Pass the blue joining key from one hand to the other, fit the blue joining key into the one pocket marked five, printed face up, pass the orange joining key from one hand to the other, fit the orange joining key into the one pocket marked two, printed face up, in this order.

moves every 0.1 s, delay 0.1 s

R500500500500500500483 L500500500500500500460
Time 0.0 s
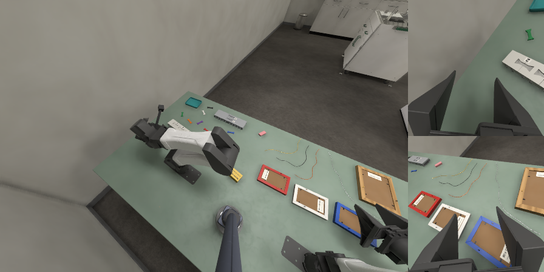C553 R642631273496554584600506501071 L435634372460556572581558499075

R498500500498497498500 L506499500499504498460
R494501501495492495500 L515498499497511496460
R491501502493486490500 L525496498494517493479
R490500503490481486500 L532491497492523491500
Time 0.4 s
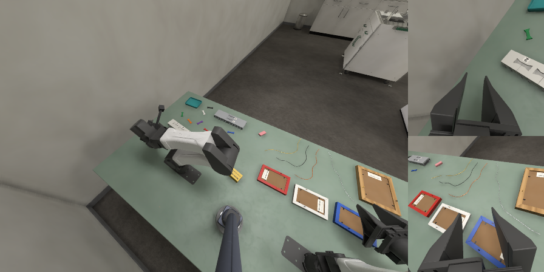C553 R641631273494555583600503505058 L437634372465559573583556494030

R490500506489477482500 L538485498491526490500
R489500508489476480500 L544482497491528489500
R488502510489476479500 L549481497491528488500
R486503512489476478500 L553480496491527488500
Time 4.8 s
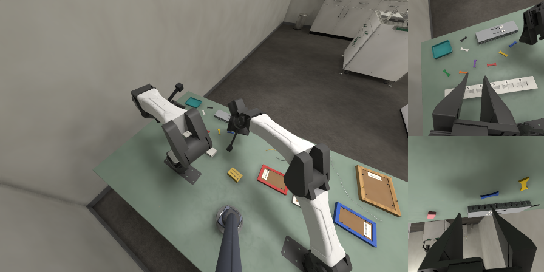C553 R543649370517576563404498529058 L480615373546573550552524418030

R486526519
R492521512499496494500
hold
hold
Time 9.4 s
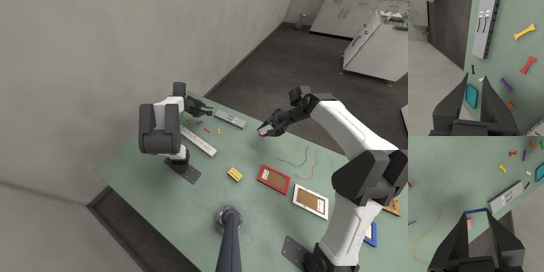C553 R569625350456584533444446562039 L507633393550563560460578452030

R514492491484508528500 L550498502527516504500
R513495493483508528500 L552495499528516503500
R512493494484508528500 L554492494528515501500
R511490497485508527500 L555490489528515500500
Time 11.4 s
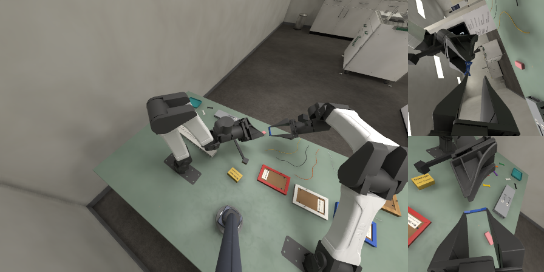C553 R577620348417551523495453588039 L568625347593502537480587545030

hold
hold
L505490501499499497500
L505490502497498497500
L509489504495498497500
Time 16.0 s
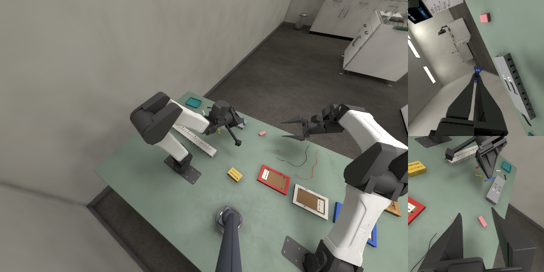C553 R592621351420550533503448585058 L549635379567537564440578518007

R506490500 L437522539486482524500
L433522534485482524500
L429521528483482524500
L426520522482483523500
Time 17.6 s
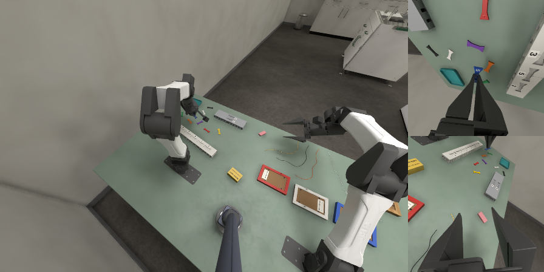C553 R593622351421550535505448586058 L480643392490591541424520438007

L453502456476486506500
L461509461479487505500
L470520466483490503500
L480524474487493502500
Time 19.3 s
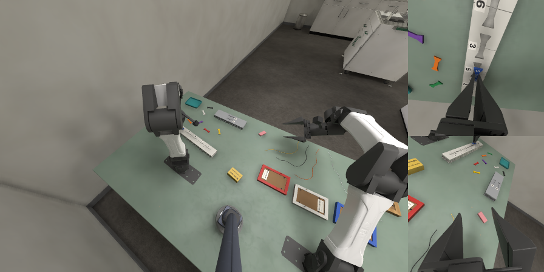C553 R593622351421550535505448586058 L465652377477596514437496423007

L501508499500500502500
hold
hold
hold
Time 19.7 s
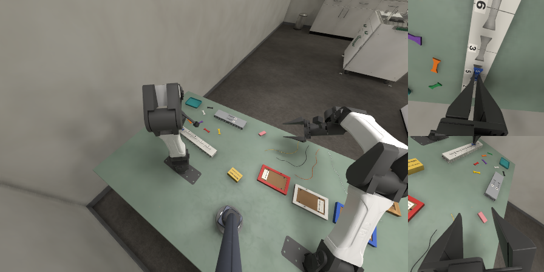C553 R593622351421550535505448586058 L465652377476596514437496423007

L497502503504498505500
L494499506508498509500
L494498507512498513500
L495497507515498515500
L498498505514500514500
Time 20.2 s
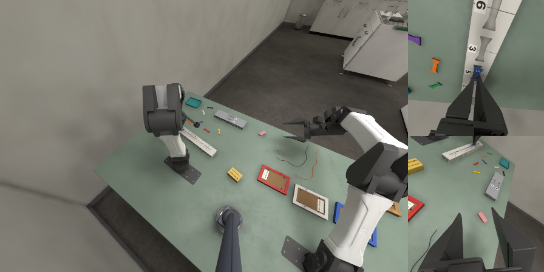C553 R593622351421550535505448586058 L465652377472594517437495423007

L501498502511501511500
L501499501
hold
hold
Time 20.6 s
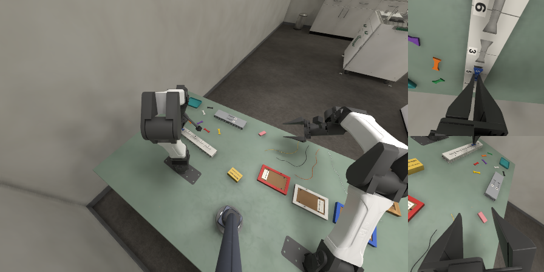C553 R593622351421550535505448586058 L466652377464590525436496424007

hold
L499499502
L499499503504498501500
L499499503
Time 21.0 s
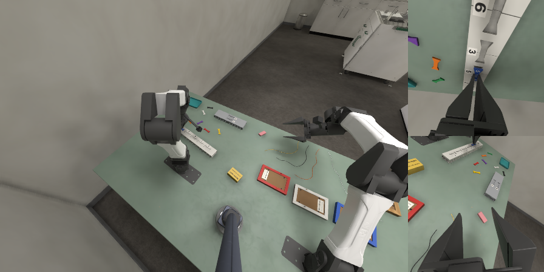C553 R593622351421550535505448586058 L465652378463589526436496423007

L499500502503498501500
L499504500500499501500
L499509497497499501500
L500512495495499501500
L501513494
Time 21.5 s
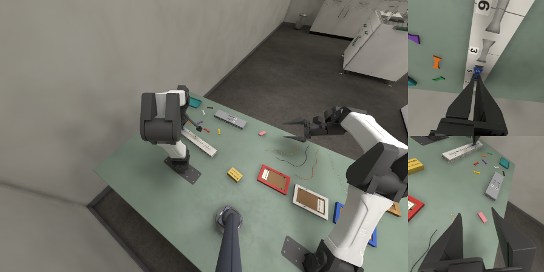C553 R593622351421550535505448586058 L465652378462589526437496423007

L501512494495500501500
hold
hold
L501502499500500500500
L500498501502500500510
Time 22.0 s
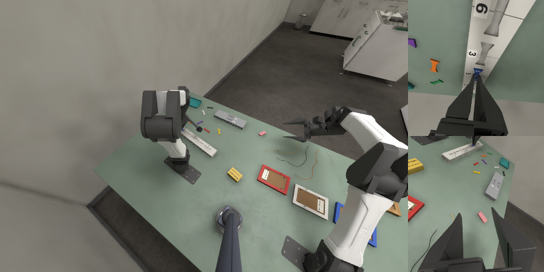C553 R593622351421550535505448586058 L465653378462589524437494423007

L500497502502500500507
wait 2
L501496502
L501492503
L502488504
L502487504503500499500
hold
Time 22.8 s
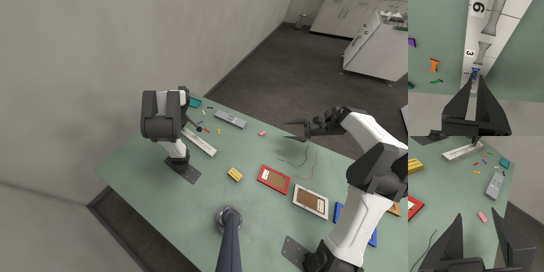C553 R593622351421550535505448586058 L465653378462589524437494423014

hold
hold
L502492503502500499486
hold
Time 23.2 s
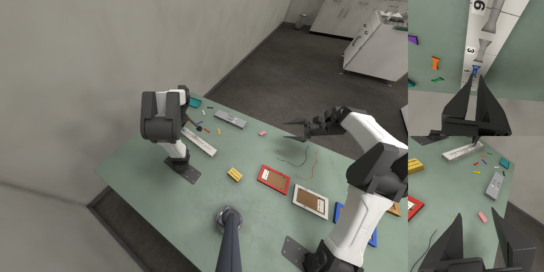C553 R593622351421550535505448586058 L465652378462589525437494423000

L502493504
hold
L502494505
L500502507503501499500
L500511507503502498500
L500516502500503497500
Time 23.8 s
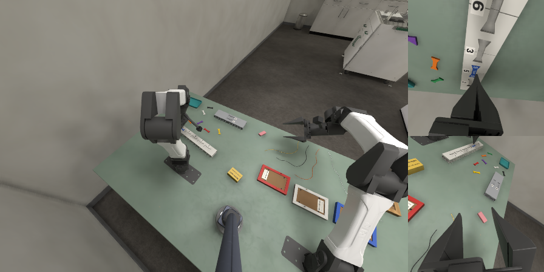C553 R593622351421550535505448586058 L465652378462589525437495422000

L502520495496503497500
L501519490
L501515490
hold
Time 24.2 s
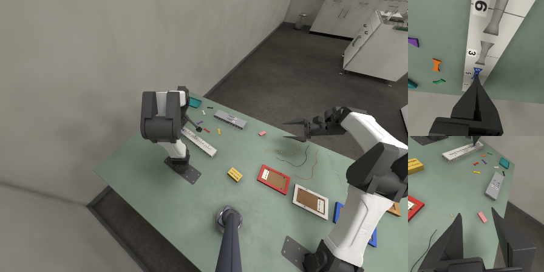C553 R593622351421550535505448586058 L465654379464589526435496424000

hold
R499499496503496497472 L502498492495505499500
R497509492504491492500 L504485495494509499500
R496512490507486488500 L505480497492516498500
R497514489510482484500 L505477499490522497540
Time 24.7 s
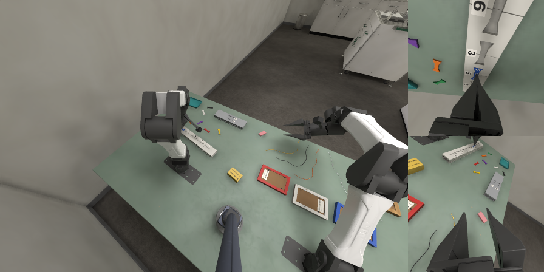C553 R593622350420550534502447585030 L465653378464590526434495425000

R499516488512481481500 L505478505490526497540
R497517487513480481500 L505483506489528497540
R496515485514479480500 L504490504487530497527
R497512485515478480500 L505493504486531497500
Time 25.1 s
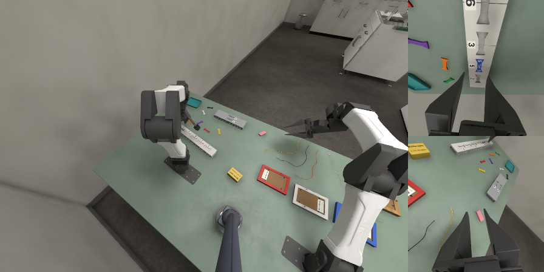C553 R593623348424558529481437576030 L467647380471592527419492442058

R498510486517478480500 L505494506487531497500
R498510485517478480500 L506493508488532496500
R498511484517478480500 L507493509489532496500
R498510483518477479500 L508494510489533496500
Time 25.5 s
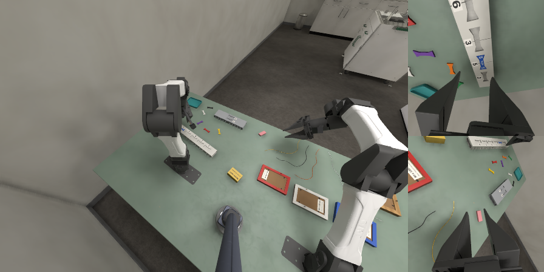C553 R592624345428564526463432563030 L468646382478595524409489461058

R498507481519477479500 L509495510490533496500
R498504480520476479500 L510496511490534496500
R498501480521476479500 L511496512490534495500
R498501481522476479500 L511497512491534495500
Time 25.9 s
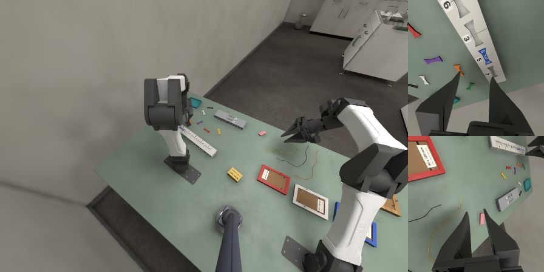C553 R591628341433571521444432547030 L470645385487597521402490486058

R499503481521476480500 L511498513491534495500
R499505481520475480500 L512499512492535495500
R500506482519475480500 L511500512492535494500
R500506482519475480500 L511501512492535494500
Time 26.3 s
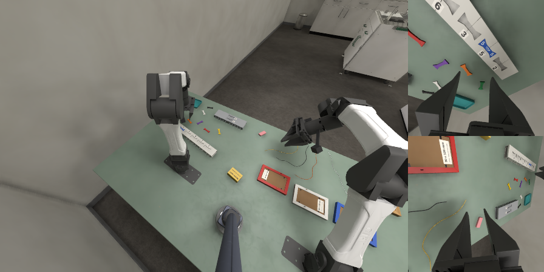C553 R589629335439577520428436526030 L472644389495598517401493512058

R500506482518475481500 L511502512493535494500
R499505481518475481500 L511504512493535494500
R500504482518475481500 L511505511494535493500
R500504482517474481500 L510506511494534493500
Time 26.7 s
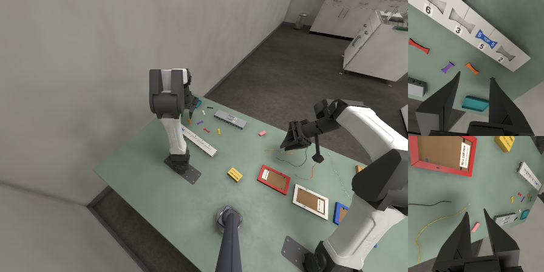C553 R588631329446582518417445503030 L474645392503599512407498538058

R500504483517474482500 L509508511495534493500
R501504483516474482500 L508509511496534492500
R501504484516474482500 L507510510496534492500
R501504484515474482500 L506512510497533492500
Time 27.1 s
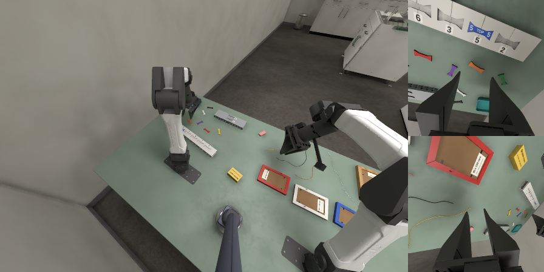C553 R586633324453587516412456480030 L475647394510599506420504560058

R501503485515474482500 L504513510497531492500
R501503487515473482500 L502514509498527493500
R501502488515473483500 L501518505497521494500
R501502489514473483500 L500520501
